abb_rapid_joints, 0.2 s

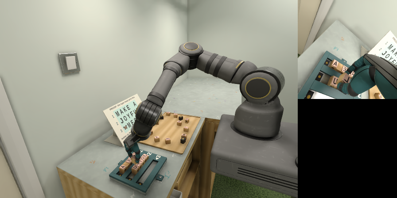R joints 16 66 68 113 75 -73 -63, 427 229 73, -11 3 -99, 95 -29 -11, 11, tips 12 23 104, 13 54 105, 6 37 53. Torso joints 574. Base. Camera 126 595 452, 49 -81 -31, -87 -49 -7
MoveAbsJ [15.9,65.8,68.2,113.1,75.2,-73.5,-62.8], vmax, fine, tool0;
g_MoveTo 10.6;
Set_thumb [12.5,22.6,104.1];
Set_index [12.6,54.4,105.0];
Set_middle [5.7,37.3,53.3];
Set_torso [573.6];
Set_base [0.0,0.0,0.0];

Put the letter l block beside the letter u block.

MoveAbsJ [15.5,66.7,68.2,112.7,72.2,-67.0,-73.9], vmax, fine, tool0;
g_MoveTo 0.0;
Set_thumb [13.7,31.9,101.3];
Set_index [13.9,44.5,102.1];
Set_middle [5.7,37.4,53.2];
Set_base [-0.1,0.1,0.0];
